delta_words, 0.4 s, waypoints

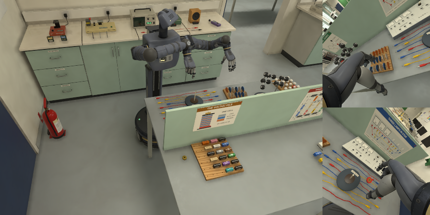R 252 947 1343, 1 100 3, 35 2 -94, 55, tips 15 -3 125, 15 89 124, 6 44 75, -10 40 66, -21 39 60. L 588 1013 1555, 0 100 0, -43 0 90, 96, tips 15 12 123, 21 -106 124, 4 -106 125, -13 -107 122, -28 -104 102. Base. Camera 1238, 2 70 71, 100 -3 0

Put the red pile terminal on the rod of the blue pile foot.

R left 64 up 3 away 42 tipaway 5 cw 17 tipright 1 close 18t500516498i500488492m500500499r500500500l500500500 L away 1 tipaway 0 B500500500
